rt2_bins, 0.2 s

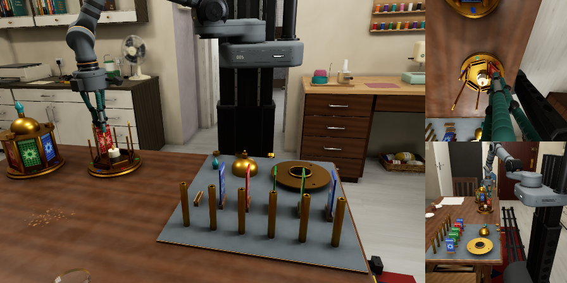R 296 -497 125, -2 3 -100, -73 -68 0, 8. Base. Camera 1176 -21 430, -92 -10 -37, -9 100 -4

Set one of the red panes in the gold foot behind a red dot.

0 127 130 124 124 124 128 255 128 128 128
